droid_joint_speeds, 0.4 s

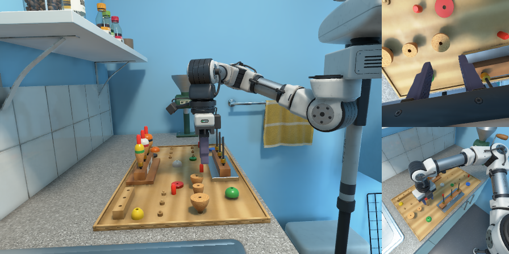R joints 41 107 -79 123 -69 90 -110, 596 154 97, 0 0 -100, 23 -97 0, 42. Torso joints 625. Base. Camera 494 776 299, 21 -96 -19, -98 -21 -3

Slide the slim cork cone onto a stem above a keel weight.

[-0.45, -0.05, -0.22, -0.20, -0.14, -0.09, 0.21, 0.61, 0.001, 0.000, 0.000, 0.000]
